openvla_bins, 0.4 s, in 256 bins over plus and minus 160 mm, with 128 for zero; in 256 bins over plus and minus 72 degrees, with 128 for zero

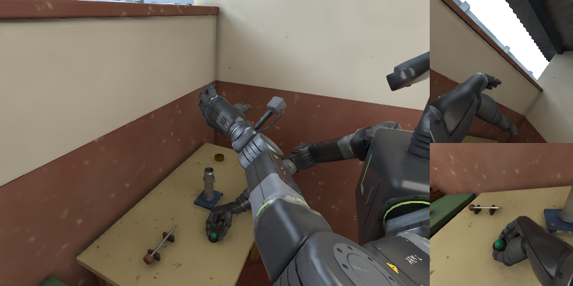R -1 330 864, -34 90 -26, -90 -23 38, 16, tips 15 24 125, 15 68 126, 6 43 74, -10 40 66, -21 39 60. L 36 -120 640, 17 -46 87, 90 43 5, 96, tips 15 12 123, 21 -106 124, 4 -106 125, -13 -107 122, -28 -104 102. Base. Camera 724, 2 -87 -49

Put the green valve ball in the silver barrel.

127 128 128 128 128 128 0 128 134 128 128 126 128 128 128 128 128 128 128 128 128 128 128 128 128 128 128 128 255 128 128 128 128 128 128 128 128 128 128 128 128 128 128 128 128 128 128
